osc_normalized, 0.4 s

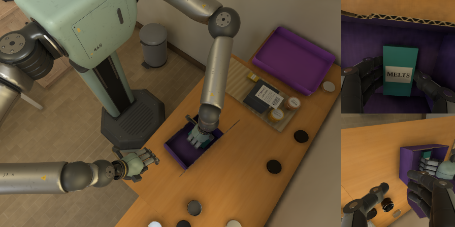R 489 -218 163, 22 49 -84, 0 86 50, 34, tips 0 -26 145, 23 25 147, 0 25 146, -23 25 147. L 566 35 21, 0 -1 -100, 10 100 -1, 50, tips 0 35 145, 23 -33 147, 0 -33 147, -23 -33 146. Base. Camera 618 -241 957, -24 28 -93, 76 66 0

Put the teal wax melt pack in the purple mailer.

[0.000, 0.000, 0.000, 0.000, 0.000, 0.000, 0.46, 0.000, 0.000, 0.000, 0.000, 0.000, 0.000, 0.000, 0.000, 0.000, 0.000, 0.000, 0.000, 0.001, 0.002, -0.003, 0.000, 0.000, 0.000, 0.20, 0.000, 0.059, 0.009, 0.000, -0.029, 0.003, 0.000, -0.029, 0.003, 0.000, -0.029, 0.006, 0.000, 0.000, 0.000]
